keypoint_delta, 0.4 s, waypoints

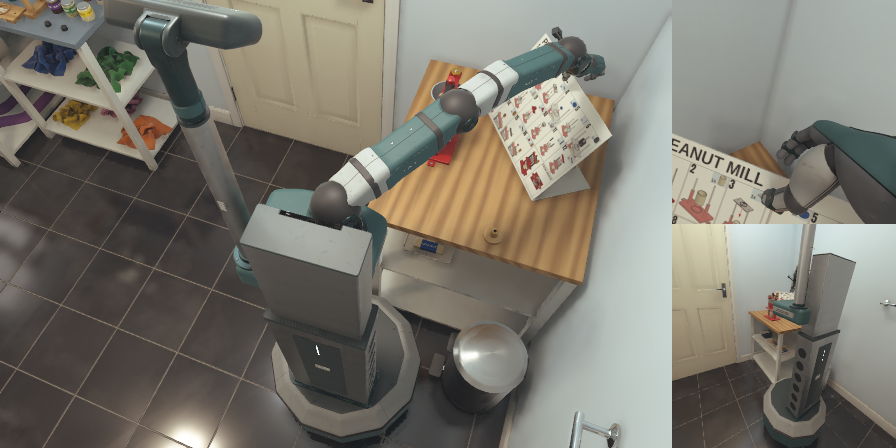R 621 1079 1101, -4 91 40, 100 0 9, 44, tips 15 17 125, 24 77 125, 6 77 125. Base. Camera 2125, -5 86 51, 100 6 0

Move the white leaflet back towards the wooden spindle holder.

R500529500496501500505501501t500500500i500500500m500500500 B500500500
